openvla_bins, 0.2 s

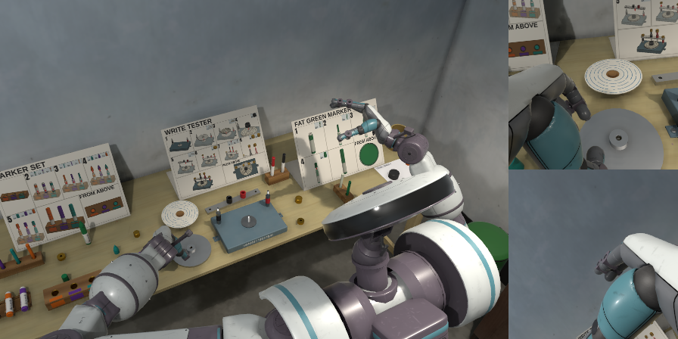R 280 -164 1430, -100 6 2, -4 -86 51, 119, tips 21 -13 152, 30 130 154, 6 130 155. L -264 276 1536, 34 49 81, 61 54 -58, 25, tips 24 -26 133, 25 -90 135, 9 -54 92. Base. Camera 1309, 1 -74 -67

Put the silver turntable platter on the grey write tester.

128 128 128 128 128 128 255 128 128 128 128 128 128 128 128 128 141 127 145 128 128 128 55 127 128 127 128 128 128 128 128 128 128 128 128
